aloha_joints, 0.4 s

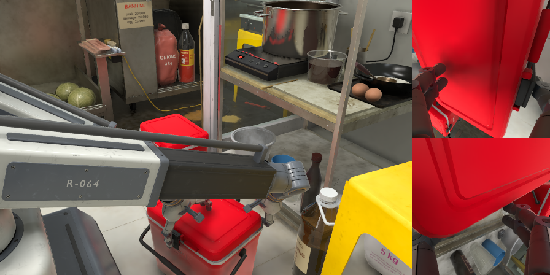R joints 0 69 242 40 -74 -115, 672 -22 216, 1 62 -79, -20 77 60, 64, tips 0 -41 146, 12 39 147, -12 40 147. L joints -34 65 33 -33 -56 65, 491 0 234, 42 25 -87, -87 -17 -47, 121, tips 0 79 140, 12 -60 146, -12 -60 146. Torso joints 132. Camera 150 -656 864, 45 76 -46, 86 -51 0
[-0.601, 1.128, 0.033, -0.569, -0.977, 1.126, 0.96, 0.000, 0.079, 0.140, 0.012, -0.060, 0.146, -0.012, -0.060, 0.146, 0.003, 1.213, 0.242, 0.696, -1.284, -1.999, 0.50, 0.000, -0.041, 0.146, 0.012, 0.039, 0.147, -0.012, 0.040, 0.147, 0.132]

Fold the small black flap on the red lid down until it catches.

[-0.590, 1.121, 0.038, -0.602, -0.953, 1.143, 0.86, 0.000, 0.041, 0.147, 0.012, -0.060, 0.146, -0.012, -0.060, 0.146, 0.005, 1.209, 0.235, 0.695, -1.288, -2.002, 0.50, 0.000, -0.040, 0.146, 0.012, 0.040, 0.147, -0.012, 0.040, 0.147, 0.131]
